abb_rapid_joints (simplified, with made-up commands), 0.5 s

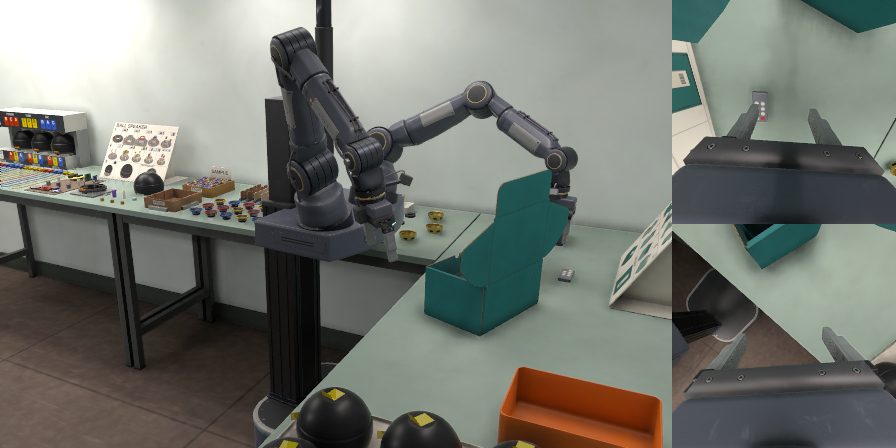R joints 21 7 -8 118 -7 43 -78, 352 -351 1001, 13 16 -98, 79 -61 0, 108. L joints 4 59 10 62 -31 65 -72, 610 192 914, -4 -2 -100, -100 -3 4, 71. Torso joints 574. Base. Camera 958 -1512 1475, -51 81 -30, 85 53 -1
T_ROB_R: MoveAbsJ [20.8,7.5,-8.3,118.3,-6.6,42.7,-78.0], v10, fine, tool0;
T_ROB_R: g_MoveTo 108.5;
T_ROB_L: MoveAbsJ [4.3,59.4,10.3,62.3,-30.5,64.9,-71.9], v10, fine, tool0;
T_ROB_L: g_MoveTo 71.5;
Set_torso [573.9];
Set_base [0.0,0.0,0.0];

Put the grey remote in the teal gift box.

T_ROB_R: MoveAbsJ [20.8,7.4,-8.3,118.4,-6.6,42.7,-78.0], v10, fine, tool0;
T_ROB_L: MoveAbsJ [7.9,69.6,8.5,46.9,-31.2,65.3,-75.6], v200, fine, tool0;
